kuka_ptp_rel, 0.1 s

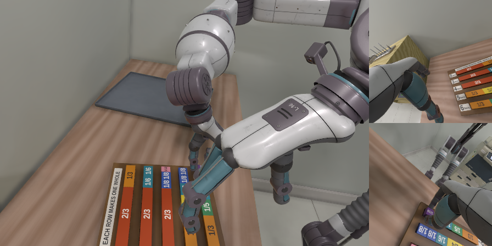R joints 109 34 -105 100 107 -81 -114, 600 -89 49, 20 0 -98, -98 9 -20, 9, tips 21 37 153, 24 79 155, 9 54 83. L joints 83 57 -51 128 48 -96 66, 650 233 262, 0 0 -100, -98 -18 0, 119, tips 22 14 152, 30 -130 154, 6 -130 154. Torso joints 469. Base. Camera 799 489 543, -19 -84 -51, -98 15 13

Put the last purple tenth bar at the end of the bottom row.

R: PTP_REL {A1 -0.11, A2 -0.05, A3 -0.01, A4 -0.05, A5 -0.10, A6 0.06, A7 0.01}
R: GRIP(0.0)
